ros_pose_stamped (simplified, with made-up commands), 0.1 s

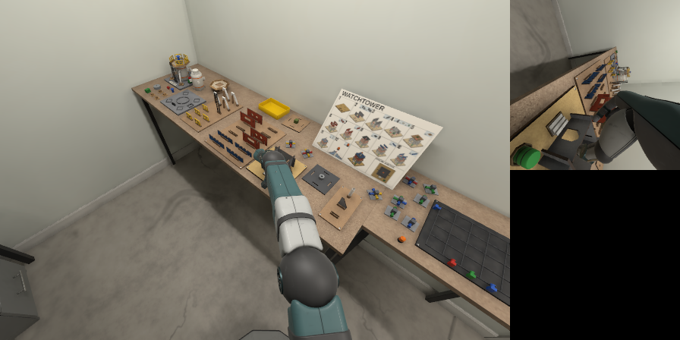R -6 834 90, 44 43 -79, -71 70 -1, 32, tips 15 15 124, 15 79 126, 6 43 74. Base. Head 91 50. Camera -61 250 732, -1 64 -77, 100 1 0
pose: {position: {x: -0.0056, y: 0.8339, z: 0.0900}, orientation: {x: -0.365, y: 0.872, z: 0.121, w: 0.302}}
gripper: {position: 0.0317}
thumb: {thumb_x: 0.0151, thumb_y: 0.0146, thumb_z: 0.1243}
index: {index_x: 0.0149, index_y: 0.0792, index_z: 0.1258}
middle: {middle_x: 0.0062, middle_y: 0.0434, middle_z: 0.0744}
base: {forward: 0.0000, left: 0.0000, turn_left: 0.000}
head: {pan: 1.581, tilt: 0.874}

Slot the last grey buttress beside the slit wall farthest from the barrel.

pose: {position: {x: -0.0056, y: 0.8339, z: 0.0899}, orientation: {x: -0.365, y: 0.872, z: 0.121, w: 0.302}}
gripper: {position: 0.0602}
thumb: {thumb_x: 0.0151, thumb_y: -0.0042, thumb_z: 0.1253}
index: {index_x: 0.0206, index_y: 0.0991, index_z: 0.1259}
middle: {middle_x: 0.0051, middle_y: 0.0658, middle_z: 0.1136}
head: {pan: 1.579, tilt: 0.874}
